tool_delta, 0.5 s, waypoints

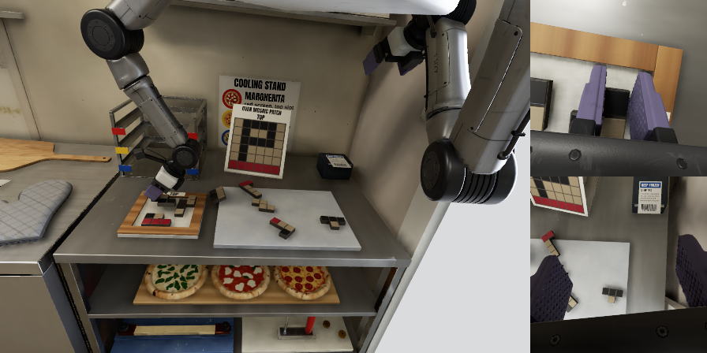R 313 45 731, -16 67 72, 97 -5 26, 94. L -301 457 695, -63 78 -5, -8 0 100, 24. Base. Camera 516, 4 47 88, 100 -9 0

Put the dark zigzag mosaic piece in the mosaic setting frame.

R500499500 L495500506500500500490 B500500500
